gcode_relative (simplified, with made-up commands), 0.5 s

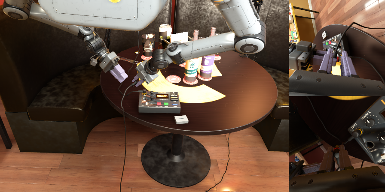R 329 10 877, 25 57 -78, -32 -71 -63, 17. L 297 71 908, -24 -73 -64, 23 59 -77, 24. Camera -669 -276 1510, 80 20 -57, 25 -97 1

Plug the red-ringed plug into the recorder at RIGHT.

T1 G91 G1 X-14.0 Y-28.7 Z-14.3 A-18.6 B12.7 C-31.2 S0.0
T2 G91 G1 X-1.9 Y35.0 Z26.2
